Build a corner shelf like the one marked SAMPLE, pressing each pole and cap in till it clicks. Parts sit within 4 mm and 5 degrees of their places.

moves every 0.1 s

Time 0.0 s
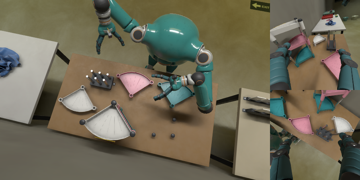C577 R465698363504590457408486463126t500425646i512574647m488574647e446692444 L528714308405529488495525597126t500575645i512426647m488426647e617756284

hold
R500497501e494501496 L500497500e505494500
R501491501e486501488 L500490501e514482500
R501483501e483495485 L500482502499500500500e519471501
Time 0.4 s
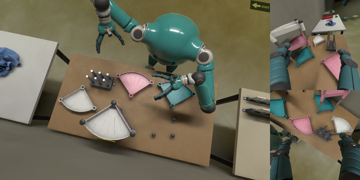C577 R465695364504590457408486463126t500425646i512574647m488574647e443692442 L528710308405529488495525597126t500575645i512426647m488426647e620752284

R501476501500500500500e489486489 L501476502e519465503
R501471502499500501500e497477495 L501471501e517461504
R501474501e500476500 L501473501e515466505
R500477501e501476502 L501476501e513471507
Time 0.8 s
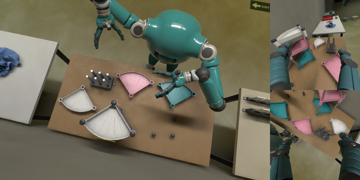C577 R465683364503590456408485464126t500425646i512574647m488574647e441683439 L528698309405529488495526596126t500575645i512426647m488426647e627736286

R500478500e502476504 L500478500500500500500e513472508
R500480500e502476505 L499480500e513474509
R500482499e503475507 L500482500e514476510
R499485498e503476508 L500486499e516479512
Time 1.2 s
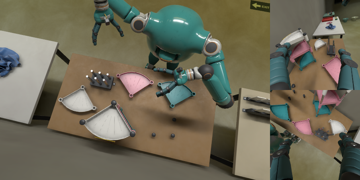C577 R465674364503590456408485464126t500425646i512574647m488574647e442672441 L528689309405528487495526596126t500575645i512426647m488426647e632724290

R498493497501500499500e501482505 L499495497501500500500e515486512
R498501496e499493501 L498502497502500499500e509495506
Re499500498 L499504498e503500501
R500500499500500500500
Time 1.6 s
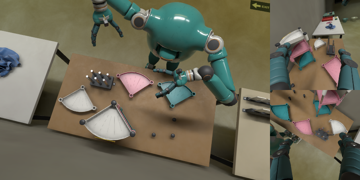C577 R465674363504590457408487463126t500425646i512574647m488574647e442668443 L528690307405529488495524597126t500575645i512426647m488426647e637721293

hold
hold
B497501500
B487503498
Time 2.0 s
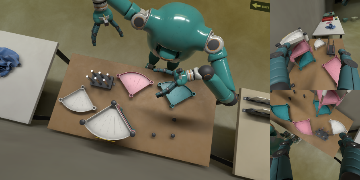C577 R465674363504590457408487463126t500425646i512574647m488574647e442668443 L528690308405529488495525597126t500575645i512426647m488426647e637721293

B473505496
B459508494
B449510493
B444511493
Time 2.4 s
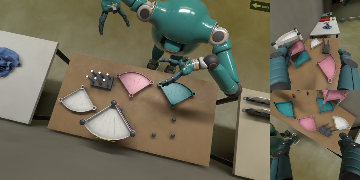C577 R475674382503590457407487465126t500425646i512574647m488574647e452667459 L537689325405529490497525597126t500575645i512426647m488426647e644720306

B446511493
B452510494
B463507495
B477504497
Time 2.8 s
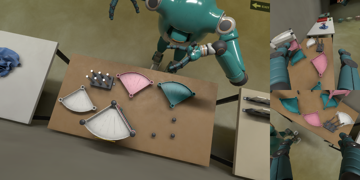C577 R486673401502590457407486467126t500425646i512574647m488574647e465668479 L547689343405529491499525597126t500575645i512426647m488426647e654720322

hold
hold
hold
hold
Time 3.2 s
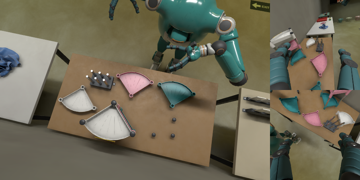C577 R485674399502590457407487467126t500425646i512574647m488574647e466668480 L546690342405529491499525597126t500575645i512426647m488426647e655720324

hold
hold
hold
R499501499
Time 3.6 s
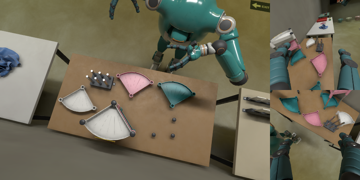C577 R486674400502590457407486467126t500425646i512574647m488574647e466668481 L547690342405529491499525597126t500575645i512426647m488426647e655720324

hold
hold
R497505495499502500500t500505500i500495500m500495500 L506495500501499499500
R493510489497503499500t500512500i500488500m500488500 L512490498503499497500
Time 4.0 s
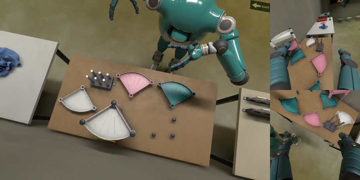C577 R485675399502590456406486469126t500428646i512571647m488571647e465668480 L549688342405530491498524597126t500575645i512426647m488426647e655720324

R490516484495506499500 L520484497504498495500
R488521481493508499500t500510499i500490499m500490499 L526480496506497493500
R487524478491510499500t500507500i500489500m500489500 L533476495508496490500
R486526476489512498500t500506500i500489500m500489500 L537473495509496489500
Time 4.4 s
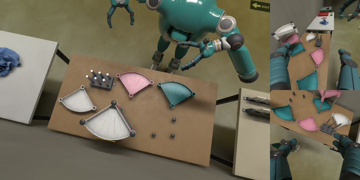C577 R480684389497584445403485483099t500441646i512556647m488556647e455683471 L561679341410542491496514599126t500575645i512426647m488426647e662709324

R485527476489513498500t500506500i500488500m500488500 L540471496509496490500
R485527476489513498500t500506500i500489500m500489500 L541471496508496491500
R486526476489512498500t500507500i500489500m500489500 L541472496506497493500
R485528476489512498500t500508500i500488500m500488500 L541473496505497494500
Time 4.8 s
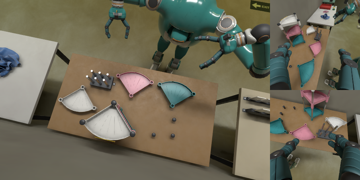C577 R473696378489573433401489504078t500448646i512543647m488543647e449703462 L580667339416553492493503600126t500575645i512426647m488426647e669697328

R484530474489512499500t500509500i500488500m500488500 L540475496504498495500
R483532471490512499500t500509500i500489500m500489500 L539476498502499497500
R482534470490511499500t500509500i500495500m500495500 L534480499
R481534469491510499500t500509500i500495500m500495500 L527484500500500499500
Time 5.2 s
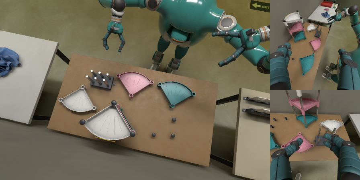C577 R465710365478563425403493523057t500458646i512532647m488532647e449717461 L596657338418557493491501600126t500575645i512426647m488426647e676691333

R480535469492509499500t500511500 L518489500
R480534469493508499500t500504499i500495499m500495499 L511493500
R480535469494506499500t500517496i500485497m500485497 L505496500
R481534469496505500500t500503499i500498499m500498499
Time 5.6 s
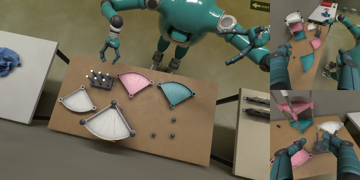C577 R457724351471556422406498533036t500471644i512524645m488524645e450728458 L600654339418557493491501600126t500575645i512426647m488426647e678689334

R481534469497504500500t500515497i500492498m500492498 L500500500
R482532470497503500500t500496502i500508502m500508502
R485528475498502500500
R488523480
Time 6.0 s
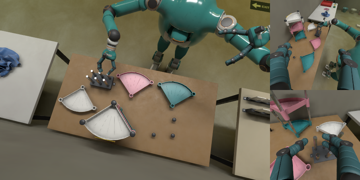C577 R450737339469554422407500537040t500471645i512528647m488528647e453737452 L600654339418557493491501600126t500575645i512426647m488426647e678689334

R492516486i500503500m500503500
R496510491
R498505496499501500500
hold
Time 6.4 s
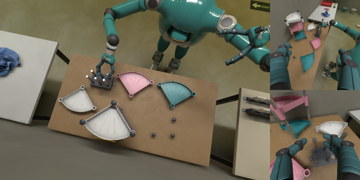C577 R448741335468553421407500538044t500469646i512530647m488530647e454740449 L600654339418557493491501600126t500575645i512426647m488426647e678689334

hold
hold
hold
R499507497t500505500i500495500m500495500
R498515493
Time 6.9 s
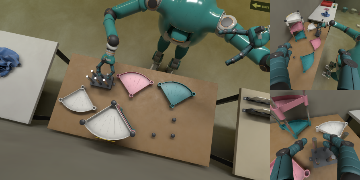C577 R448743334468553421407500538040t500471646i512528647m488528647e454741449 L600654339418557493491501600126t500575645i512426647m488426647e678689334

R498521491t500505500i500495500m500495500
R498522491t500505500i500495500m500495500e507514495
R498517493t500505500i500495500m500495500
R498511495t500505500i500495500m500495500
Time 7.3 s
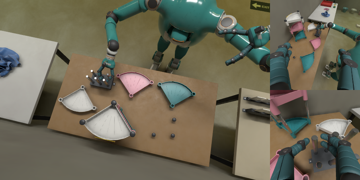C577 R447751331468553421407500538028t500477646i512522647m488522647e457746447 L600654339418557493491501600126t500575645i512426647m488426647e678689334

R499506498t500505500i500495500m500495500
Rt500505500i500495500m500495500
Rt500505500i500495500m500495500
Rt500505500i500495500m500495500
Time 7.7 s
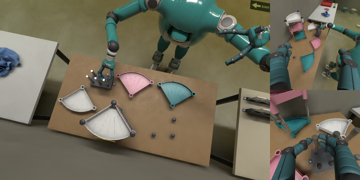C577 R447752331468553421407500538017t500483646i512517647m488516647e457747447 L600654339418557493491501600126t500575645i512426647m488426647e678689334

Rt500505500i500495500m500495500
Rt500501500i500499500m500495500
Rt500502499i500499499m500499499
Rt500508497i500494498m500495498
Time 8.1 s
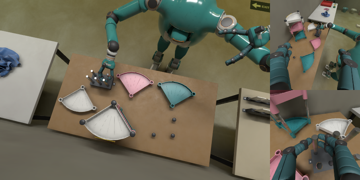C577 R447752331468553421407500538014t500484646i512516647m488514647e457747447 L600654339418557493491501600126t500575645i512426647m488426647e678689334

Rt500514494i500490496m500492496
R500498500t500517492i500487495m500488495
R500491500
R500482500t500515493i500487495
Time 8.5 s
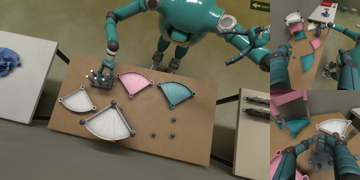C577 R447749331468553421407500538011t500487645i512515646m488514646e457746447 L600654339418557493491501600126t500575645i512426647m488426647e678689334

R500475499
R501473499
R506477497500499500500
R513484495
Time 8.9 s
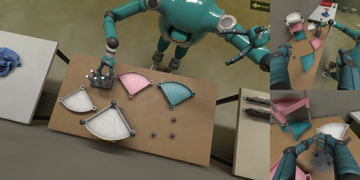C577 R448739330469553421407500537011t500487645i512515646m488514646e455741444 L600654339418557493491501600126t500575645i512426647m488426647e678689334

R525489492500498500500
R537490488500496500500
R545491484500495500500
R549491483501494500500e509504467
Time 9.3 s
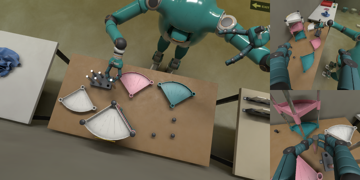C577 R465735324473553420405500532011t500487645i512515646m488514646e456740435 L600654339418557493491501600126t500575645i512426647m488426647e678689334

R551492483501493500500
R550492483500492500500
R551492483500491500500
R551493483500490500500
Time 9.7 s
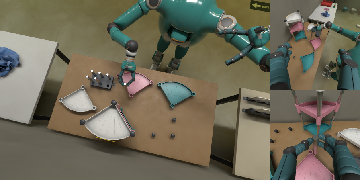C577 R488731317483553417402499520011t500487645i512515646m488514646e461741420 L600654339418557493491501600126t500575645i512426647m488426647e678689334

R550492482500490500500
R550492482501489500500
R550493483501488500500e519497470
R549493484500487500500e519498473
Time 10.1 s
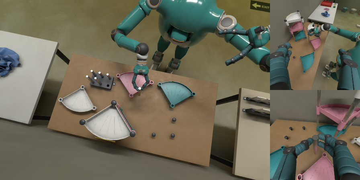C577 R510728310497554416400499503011t500487645i512515646m488514646e469739406 L600654339418557493491501600126t500575645i512426647m488426647e678689334

R545496486500488499500e517498477
R541500487500489499500e516499480
R543503486500488500500e518500481
R547505484500486500500e521500480
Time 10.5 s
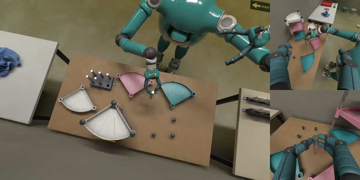C577 R530728304512555417401499485011t500487645i512515646m488514646e476738397 L600654339418557493491501600126t500575645i512426647m488426647e678689334

R550506484500486500500e523499480
R550506484501486500500e524498479
R550505483500487500500
R549507483500488500500
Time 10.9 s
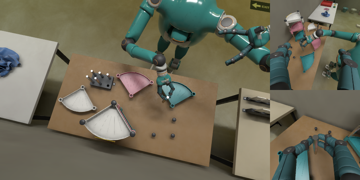C577 R553731297529555422406499465011t500487645i512515646m488514646e487738388 L600654339418557493491501600126t500575645i512426647m488426647e678689334

R545506485500489500500
R539506487500492500500
R529508490500495499500
R519510494500496499500
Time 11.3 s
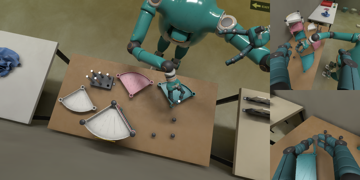C577 R568734292537556426411499455011t500487645i512515646m488514646e497736382 L600654339418557493491501600126t500575645i512426647m488426647e678689334

R509511497
R503511500
R500507501
hold
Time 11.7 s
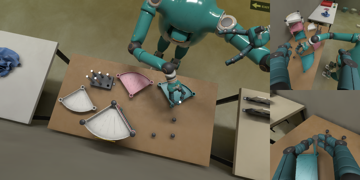C577 R570738292539556426412500453011t500487645i512515646m488514646e498738382 L600654339418557493491501600126t500575645i512426647m488426647e678689334

Rt500514494i500486494m500488495
hold
hold
hold
hold
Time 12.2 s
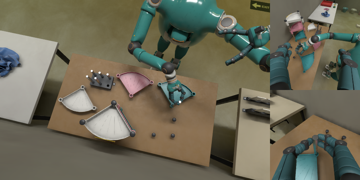C577 R570738291538555426411500453011t500486645i512514646m488514646e498738382 L600654339418557493491501600126t500575645i512426647m488426647e678689334

R499505499501500502500
R499509499501500503500
R500510500
R500509500
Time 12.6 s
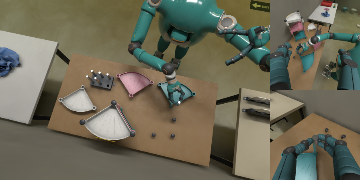C577 R570742291537557427411498454011t500486645i512514646m488513646e498739382 L600654339418557493491501600126t500575645i512426647m488426647e678689334

R500510500
R500512500e503509503
R500511501
R500509500
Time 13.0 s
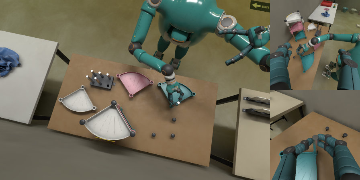C577 R570746291537557427412498453011t500486645i512514646m488513646e499742383 L600654339418557493491501600126t500575645i512426647m488426647e678689334

R500505500
hold
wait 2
R499503500t500507498i500493498m500494498
Rt500499500i500499500m500499500
